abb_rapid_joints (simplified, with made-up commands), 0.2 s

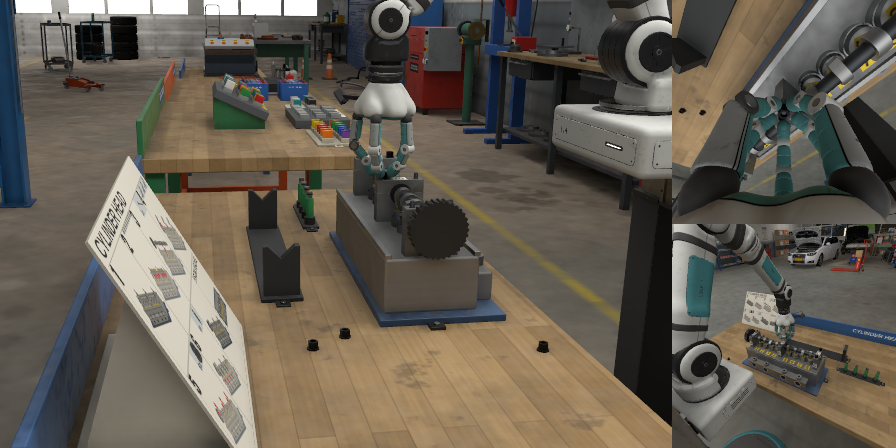R joints 3 19 119 0 42 -171, 512 -24 196, 0 0 -100, -97 22 0, 20, tips 0 -19 147, 18 -6 147, 10 15 146, -11 14 146, -17 -6 147. Torso joints 733. Base. Camera 825 1316 466, -16 -95 -26, -99 17 1
MoveAbsJ [3.3,19.0,118.9,0.3,42.2,-170.5], v10, fine, tool0;
g_MoveTo 20.4;
Set_thumb [0.0,-18.5,146.9];
Set_index [17.6,-5.7,147.0];
Set_middle [10.2,14.9,146.4];
Set_ring [-11.0,14.2,146.3];
Set_little [-17.0,-5.8,146.9];
Set_torso [733.1];
Set_base [0.0,0.0,0.0];

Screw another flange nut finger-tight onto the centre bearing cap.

MoveAbsJ [3.2,19.3,119.0,0.2,41.8,-170.9], v20, fine, tool0;
g_MoveTo 10.9;
Set_thumb [0.0,-12.6,146.9];
Set_index [11.9,-3.7,147.0];
Set_middle [7.7,10.8,147.0];
Set_ring [-8.0,10.7,146.9];
Set_little [-11.9,-3.8,146.9];
Set_base [-0.1,0.1,0.0];
